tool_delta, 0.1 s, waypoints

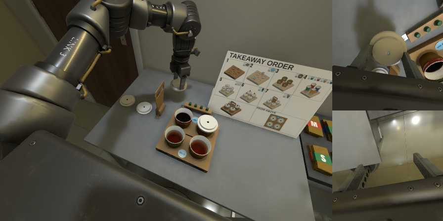R 578 319 -4, 0 100 0, 92 0 -39, 110. L 63 448 521, -1 100 1, 33 1 -94, 68. Base. Head 23 53. Camera 1380, 0 80 61, 100 0 0

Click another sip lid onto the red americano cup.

R500500500 L495577484499500502492 B500500500 E497500
